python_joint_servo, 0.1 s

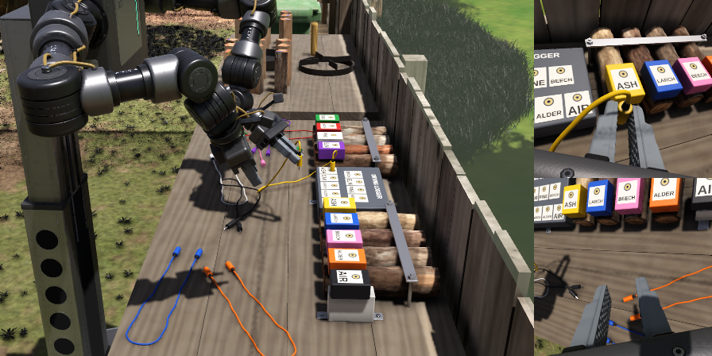R joints 63 78 -61 115 -64 5 -69, 477 -402 1144, 34 41 -85, 33 -89 -31, 27. L joints 89 -7 -124 98 -43 -59 -16, 558 -81 1049, 75 -30 -59, -37 -93 0, 13. Torso joints 918. Base. Camera 589 -1634 1701, -6 91 -42, 100 7 0
right.servo_j([1.097, 1.360, -1.058, 2.010, -1.113, 0.082, -1.211])
right.gripper.move(0.027)
left.servo_j([1.548, -0.120, -2.167, 1.716, -0.758, -1.032, -0.277])
left.gripper.move(0.013)
torso.move(0.918)
base.move(0.000, 0.000, 0.000)

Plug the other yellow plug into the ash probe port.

right.servo_j([1.097, 1.360, -1.058, 2.009, -1.113, 0.082, -1.212])
left.servo_j([1.556, -0.128, -2.182, 1.673, -0.709, -0.995, -0.315])
left.gripper.move(0.000)
